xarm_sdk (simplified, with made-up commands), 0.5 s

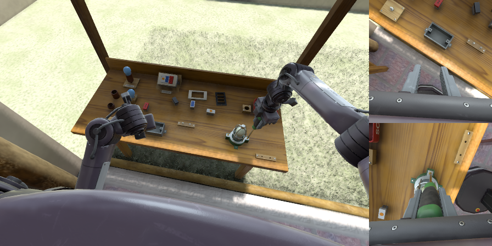R 600 -230 180, 0 0 -100, -94 -35 0, 29. L 419 242 274, 37 20 -91, 48 -88 0, 34. Base. Head 11 57. Camera 125 14 840, 53 11 -84, 20 -98 0
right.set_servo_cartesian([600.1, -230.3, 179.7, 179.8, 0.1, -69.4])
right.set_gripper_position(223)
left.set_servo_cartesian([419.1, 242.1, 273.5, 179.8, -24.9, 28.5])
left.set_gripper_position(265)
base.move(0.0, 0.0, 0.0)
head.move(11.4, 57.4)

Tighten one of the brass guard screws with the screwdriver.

right.set_servo_cartesian([600.5, -229.6, 180.2, 180.3, 0.1, -6.7])
right.set_gripper_position(2)
left.set_servo_cartesian([419.2, 241.9, 273.6, 179.8, -24.9, 28.5])
base.move(-0.1, 0.0, 0.0)
